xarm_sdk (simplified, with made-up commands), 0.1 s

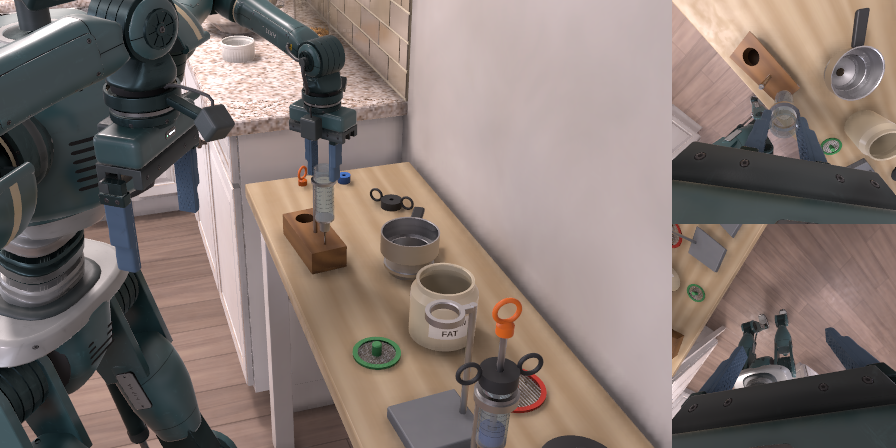R 293 -196 431, 0 0 -100, 0 -100 0, 110. L 250 409 200, 0 1 -100, 97 -26 0, 35. Base. Camera 687 -806 847, -28 82 -51, 95 32 0
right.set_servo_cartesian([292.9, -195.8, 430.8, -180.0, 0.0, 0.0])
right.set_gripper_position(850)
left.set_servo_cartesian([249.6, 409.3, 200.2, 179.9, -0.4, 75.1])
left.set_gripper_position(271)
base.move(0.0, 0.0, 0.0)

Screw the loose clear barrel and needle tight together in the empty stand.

right.set_servo_cartesian([293.3, -195.6, 430.8, -180.0, 0.0, 0.0])
left.set_servo_cartesian([250.6, 409.4, 198.2, 179.9, -0.4, 46.6])
left.set_gripper_position(195)
base.move(-0.2, 0.1, 0.0)
